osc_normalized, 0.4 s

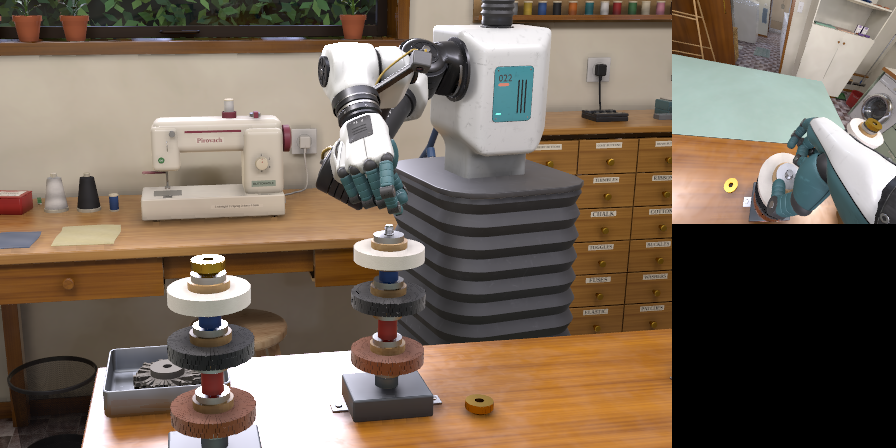R 587 -457 276, 19 34 -92, 88 -47 0, 29, tips 16 16 107, 16 78 107, 6 43 74, -10 41 65, -21 39 60. Base. Camera 1610 -899 551, -92 31 -25, 32 95 0

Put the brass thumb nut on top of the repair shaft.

[0.223, 0.426, -0.056, -0.185, 0.080, 0.129, 0.38, 0.000, 0.000, 0.000, 0.000, 0.000, 0.000, 0.000, 0.000, 0.000, 0.000, -0.006, 0.003, 0.000, 0.000, 0.000, 0.000, 0.000, 0.000]
